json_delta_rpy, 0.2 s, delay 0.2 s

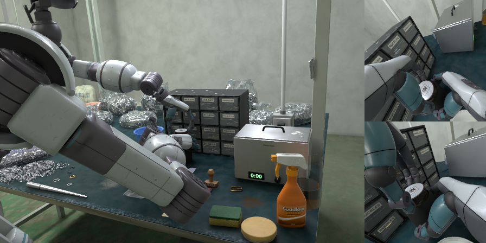R 603 428 799, 27 74 -61, 94 -34 0, 76, tips 21 6 153, 30 103 155, 6 103 155. L 599 431 888, -2 -1 -100, -100 4 2, 66, tips 21 -15 153, 30 -101 155, 6 -101 154. Camera 210 -842 1293, 29 92 -27, 95 -32 -7

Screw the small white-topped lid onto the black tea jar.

{"right": {"grip": 0.51}, "left": {"position": {"x": 0.6, "y": 0.9, "z": 0.0}, "rotation": {"roll": 0.4, "pitch": -0.1, "yaw": 19.8}, "grip": 0.55}}
